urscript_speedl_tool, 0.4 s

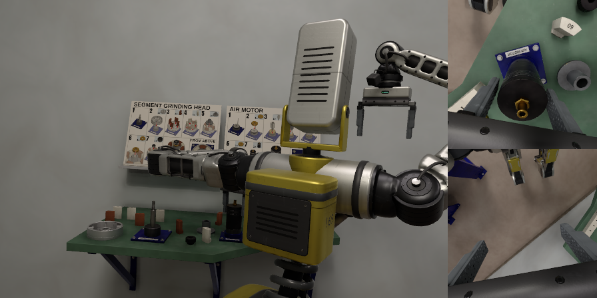R 431 -7 883, 0 100 0, -81 0 59, 110. L 57 313 1210, 0 100 0, -84 0 54, 68. Base. Camera 418, 0 7 100, 100 -5 0

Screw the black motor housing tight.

speedl(in_tool([0.000, 0.000, 0.000, 0.00, 0.00, 0.00]), a=5) # right
rq_move(0) # right
speedl(in_tool([0.000, 0.000, 0.000, -0.01, 0.00, -1.98]), a=5) # left
rq_move(97) # left
set_base([0.000, 0.000, 0.000])
